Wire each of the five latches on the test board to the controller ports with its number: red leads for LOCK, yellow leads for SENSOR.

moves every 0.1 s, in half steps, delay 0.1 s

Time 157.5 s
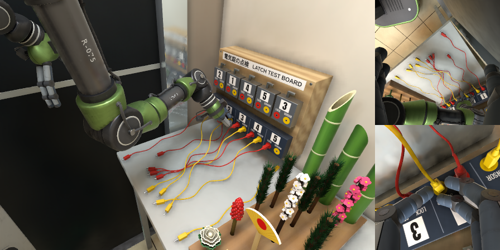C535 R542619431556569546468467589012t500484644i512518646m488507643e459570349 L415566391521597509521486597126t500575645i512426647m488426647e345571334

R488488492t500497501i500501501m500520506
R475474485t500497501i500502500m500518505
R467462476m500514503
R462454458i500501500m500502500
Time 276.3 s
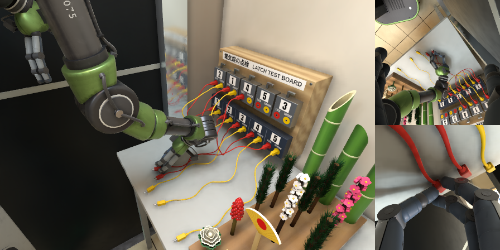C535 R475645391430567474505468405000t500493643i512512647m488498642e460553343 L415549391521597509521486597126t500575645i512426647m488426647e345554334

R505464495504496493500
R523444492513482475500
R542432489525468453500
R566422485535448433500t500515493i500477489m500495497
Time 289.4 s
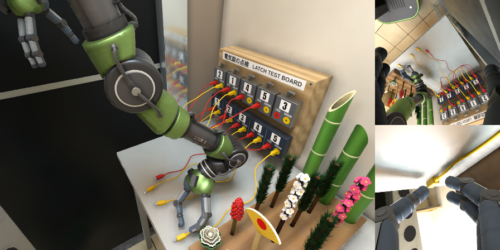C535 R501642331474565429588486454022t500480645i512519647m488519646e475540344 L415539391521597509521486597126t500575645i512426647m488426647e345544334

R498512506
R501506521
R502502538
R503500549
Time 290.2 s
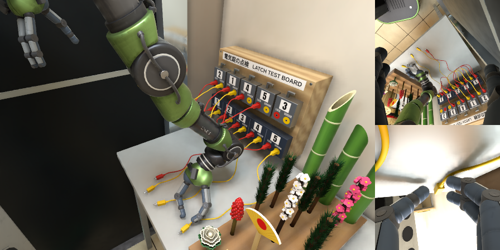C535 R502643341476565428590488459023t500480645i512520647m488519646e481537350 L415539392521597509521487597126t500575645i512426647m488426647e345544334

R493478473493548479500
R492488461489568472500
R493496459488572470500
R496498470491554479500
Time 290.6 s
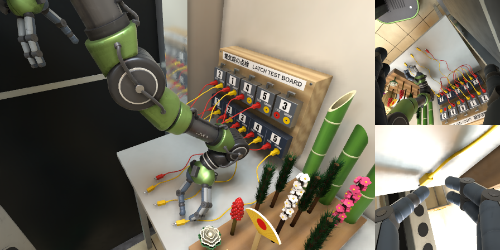C535 R501640338466566433576478439022t500480645i512518646m488519646e474540344 L415539391521597509521486597126t500575645i512426647m488426647e345544334

hold
hold
hold
hold
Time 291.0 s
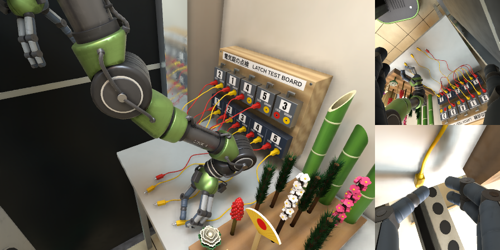C535 R501640334457567440557469424022t500480645i512518646m488519646e470542340 L415539391521597509521486597126t500575645i512426647m488426647e345544334

R516502502497490495500
R534506505496482493500
R548508507494476490500
R548510507494478490500
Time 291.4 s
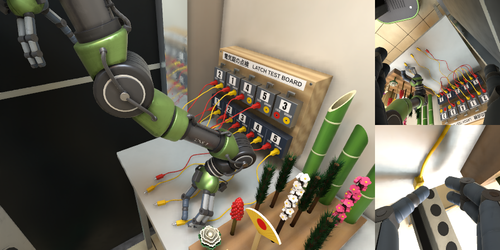C535 R505640335463567436561466429022t500480645i512518646m488519646e474541342 L415539391521597509521486597126t500575645i512426647m488426647e345544334

R532514505496484493500
R516518502
R503516503
R502510507
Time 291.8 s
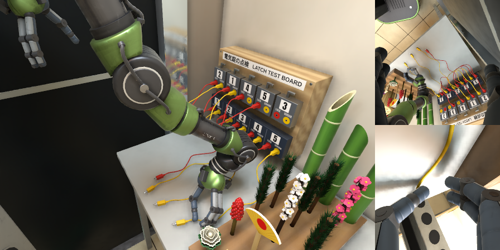C535 R510643336471566431566462435022t500480645i512518646m488519646e479539344 L415539392521597509521487597126t500575645i512426647m488426647e345544334

R507504521
R511502534
R515502545t500497501i500501501
R515500545t500496501
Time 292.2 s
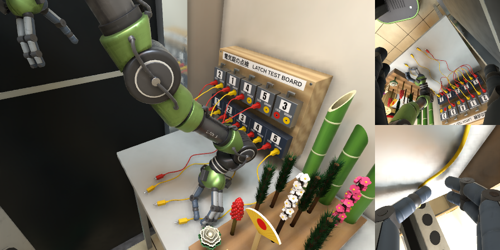C535 R511644339471566431567462436019t500483645i512518646m488519646e484537347 L415539391521597509521486597126t500575645i512426647m488426647e345544334

R511490534t500495501
R501478519501504498500t500494502
R482474503504518501500
R463476492505536504500t500499500
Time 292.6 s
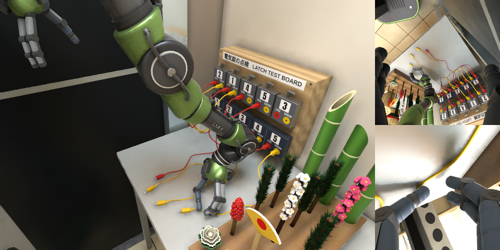C535 R513642345471567431566462435024t500479646i512519647m488519646e484537349 L415539392521597509521487597126t500575645i512426647m488426647e345544334

R446484485506554508500t500501499
R440494486508562510500t500502499
R455498490506546508500
R476500496503524503500
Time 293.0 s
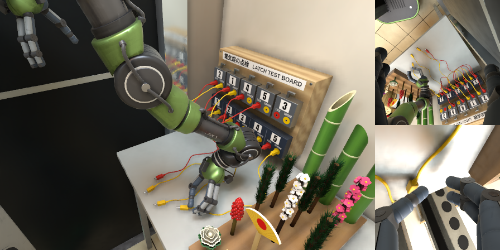C535 R505640344451567444547467418024t500479645i512519647m488519646e478539344 L415539391521597509521486597126t500575645i512426647m488426647e345544334

hold
hold
hold
R495500511500526500500
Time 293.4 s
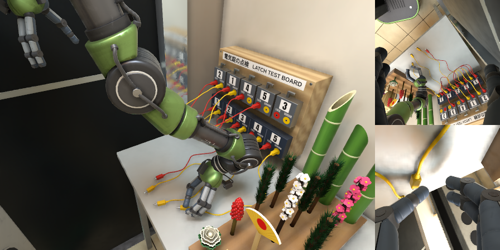C535 R502640344445567451539468413023t500480645i512519647m488519646e476540342 L415539391521597509521486597126t500575645i512426647m488426647e345544334

R493504525499552502500i500499499
R492508529499560502500t500504499i500496499m500497499
R494514523500550500500t500502500i500498500m500498500
R494518513500530500500t500506498i500495499m500496499
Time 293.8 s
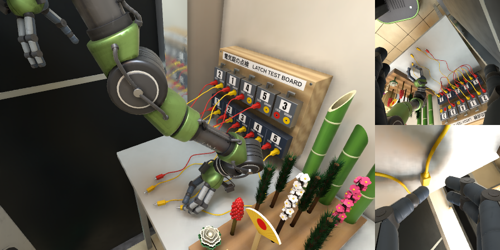C535 R501641347434567464518468407021t500480645i512518646m488519646e478539340 L415539391521597509521486597126t500575645i512426647m488426647e345544334

R495520505t500502501i500498501m500498501
R496516501t500503501i500496501m500496501
R498510499501500498500t500502501i500496500
R499504498t500504500i500494500m500495500
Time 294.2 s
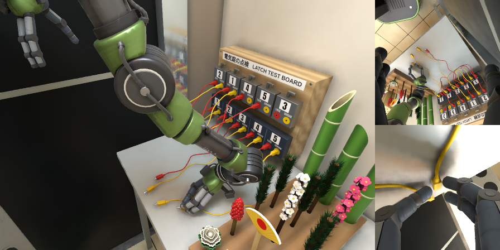C535 R500644349430566473506468405013t500485645i512514647m488515647e483538340 L415539391521597509521486597126t500575645i512426647m488426647e345544334

Rt500505500i500494499m500494499
Rt500499500i500499499m500494499
Ri500500499m500495500
Rm500496500
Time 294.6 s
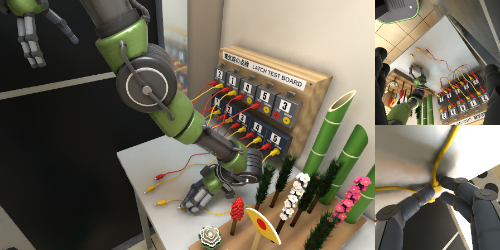C535 R500645350430567473506468405006t500488646i512512647m488509646e482538340 L415539391521597509521486597126t500575645i512426647m488426647e345544334

Rt500499500i500499499m500498500
Rt500514494i500488495m500491495
Rt500526485i500478489m500481489
Rt500529482i500475487m500480487
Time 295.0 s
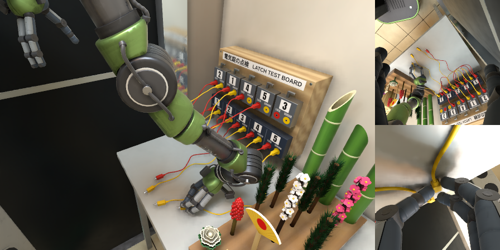C535 R500645349430567473506468405000t500491643i512512646m488502644e482538340 L415539391521597509521486597126t500575645i512426647m488426647e345544334

Rt500519489i500478489m500489494
Rt500512495i500481492m500496498
Rt500508497i500484494m500499500
Rt500509496
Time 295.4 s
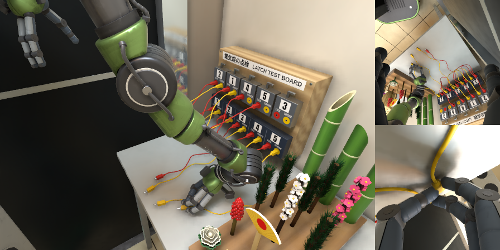C535 R500645349431567473506468405000t500492642i512512646m488498642e482538340 L415539391521597509521486597126t500575645i512426647m488426647e345544334

Rt500510496
hold
R498496499
R499482498501498498500
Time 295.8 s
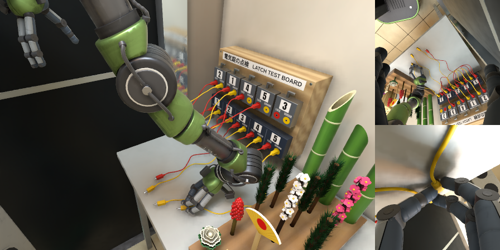C535 R500645349431567473506468405000t500491643i512512646m488499642e482538340 L415539391521597509521486597126t500575645i512426647m488426647e345544334

R502466494502496492500
R510458486504488478500
R519458476507478460500t500513494i500482492m500495498
R530454467509466444500t500518490i500477489m500491495
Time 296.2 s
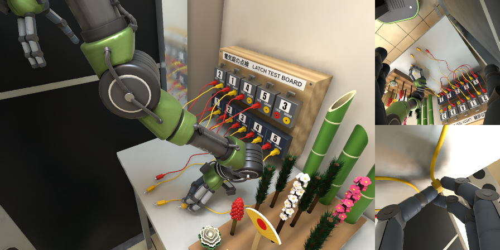C535 R501641349435570472507469405000t500492643i512512647m488499642e472541339 L415539391521597509521486597126t500575645i512426647m488426647e345544334

R541442457508450432500t500521488i500475487m500489493
R552426452505436422500t500525485i500471484m500486491
R561402452499424419500t500527483i500468482m500484490
R565382458493414421500
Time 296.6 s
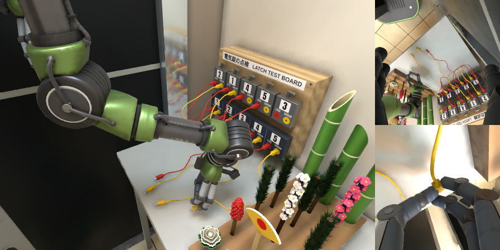C535 R509632342475590464520469407000t500493643i512512646m488497641e447544335 L415539391521597509521486597126t500575645i512426647m488426647e345544334

R565364468485408427500
R561358483479402434500i500467481
R556354501472398443500
R553358519466396449500
